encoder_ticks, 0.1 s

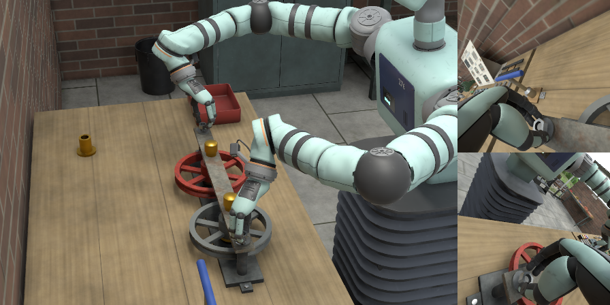R joints 80 60 -67 75 161 -108 -59, 514 -222 120, 0 0 -100, -56 83 0, 21, tips 13 23 104, 18 56 105, 3 58 105. L joints 91 61 -83 113 103 -123 167, 515 223 115, 0 0 -100, -61 -79 0, 17, tips 11 -23 105, 17 -53 105, 3 -52 104. Torso joints 217. Base. Camera 761 1247 970, -18 -83 -53, -98 21 0
2962,2732,1287,2902,3875,816,1382,21,13,23,104,18,56,105,3,58,105,3088,2740,1106,3336,3222,649,3951,17,11,-23,105,17,-53,105,3,-52,104,217,0,0,2048

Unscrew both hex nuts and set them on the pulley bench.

2948,2790,1281,2978,3815,972,1444,31,12,17,104,18,60,105,3,59,105,3027,2784,1172,3387,3109,730,3755,23,12,-20,104,17,-58,105,3,-57,104,216,0,0,2048
